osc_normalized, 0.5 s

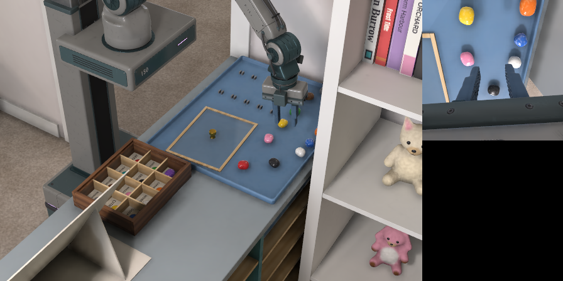R 660 -77 95, 10 3 -100, 98 17 10, 37. Base. Camera 1302 -1418 1291, -42 63 -65, 84 55 0

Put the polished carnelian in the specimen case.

[0.313, 0.499, -0.100, -0.006, -0.031, 0.066, 0.33, 0.000, 0.000, 0.000]
